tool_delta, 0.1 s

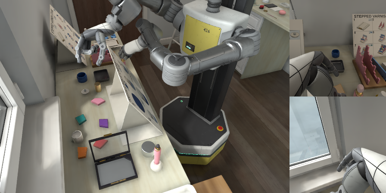R -202 434 641, -16 73 -66, -97 1 24, 35, tips 13 15 134, 16 87 135, 7 47 80, -11 43 71. L -110 683 1066, -25 84 49, 87 -3 48, 29, tips 13 -19 134, 16 -82 136, 7 -47 80, -11 -44 71. Base. Camera 1558, 0 69 72, 100 0 0

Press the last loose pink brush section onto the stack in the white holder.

R500500500500500500500t500500500i500500500m500500500r500500500 L507499545494502512500t500500500i500500500m500500501r500500500 B500500500
